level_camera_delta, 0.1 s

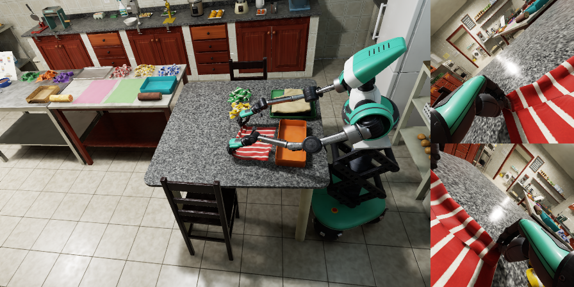R 29 1289 1565, -26 96 1, -96 -26 5, 0, tips 14 46 122, 22 56 126, 4 55 125, -13 49 121, -27 51 109. L -49 1280 1300, -26 96 10, 91 28 -32, 0, tips 19 -49 121, 19 -60 126, 4 -52 123, -13 -51 122, -27 -53 109. Base. Camera 2109, -9 68 73, 99 13 0

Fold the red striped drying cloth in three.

R489510502500501507500t506529484i498479490m500490495r500500500l499500500 L488511503502500507500t501473484i501525489m500505498r500499500l500500500 B500500500
